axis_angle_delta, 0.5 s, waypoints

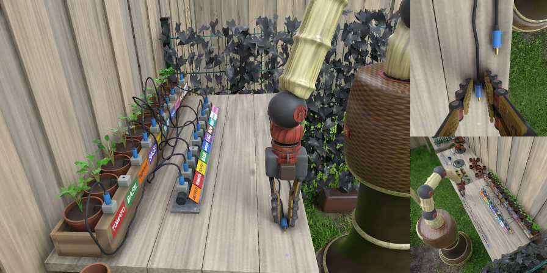R 440 375 21, 0 6 -100, -100 0 0, 22. Base. Camera 524 1026 579, 13 -88 -45, -99 -11 -7

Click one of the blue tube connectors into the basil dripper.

position: 0.0 0.0 -0.2; rotation: 0.55 -0.82 0.17 0.2; gripper: 0.0
base: 0.0 0.0 0.0
